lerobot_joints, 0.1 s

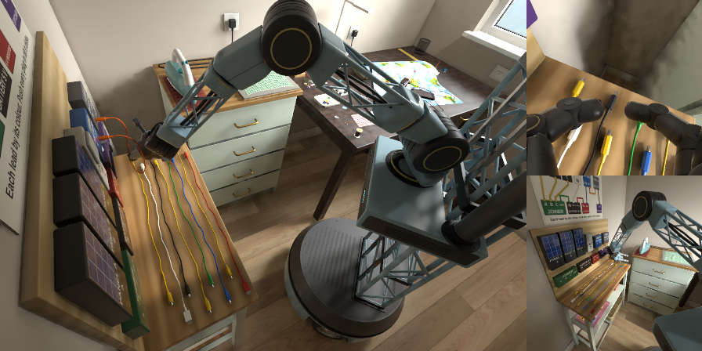R joints -22 57 -3 85 -89 32 -153, 964 161 802, 68 -35 -65, -36 -92 12, 23, tips 0 -24 158, 30 122 159, 0 22 160, -30 125 157. Torso joints 447. Base. Camera 335 702 1519, 18 -64 -75, -92 -37 10
{"j1.pos": -21.6, "j2.pos": 57.5, "j3.pos": -2.8, "j4.pos": 84.6, "j5.pos": -89.3, "j6.pos": 32.3, "j7.pos": -152.9, "grip.pos": 15, "thumb_x.pos": 0.0, "thumb_y.pos": -24.3, "thumb_z.pos": 157.9, "index_x.pos": 30.3, "index_y.pos": 122.3, "index_z.pos": 159.2, "middle_x.pos": 0.0, "middle_y.pos": 22.0, "middle_z.pos": 159.8, "ring_x.pos": -30.3, "ring_y.pos": 124.7, "ring_z.pos": 157.0, "t1.pos": 446.9, "forward.pos": 0.0, "left.pos": 0.0, "turn_left.pos": 0.0}

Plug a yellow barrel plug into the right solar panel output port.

{"j1.pos": -20.4, "j2.pos": 61.2, "j3.pos": 1.1, "j4.pos": 77.7, "j5.pos": -86.8, "j6.pos": 35.3, "j7.pos": -157.9, "grip.pos": 15, "thumb_x.pos": 0.0, "thumb_y.pos": -24.2, "thumb_z.pos": 157.8, "index_x.pos": 30.3, "index_y.pos": 124.9, "index_z.pos": 156.7, "middle_x.pos": 0.0, "middle_y.pos": 22.1, "middle_z.pos": 159.7, "ring_x.pos": -30.3, "ring_y.pos": 124.1, "ring_z.pos": 156.8, "t1.pos": 446.5, "forward.pos": 0.0, "left.pos": 0.0, "turn_left.pos": 0.0}
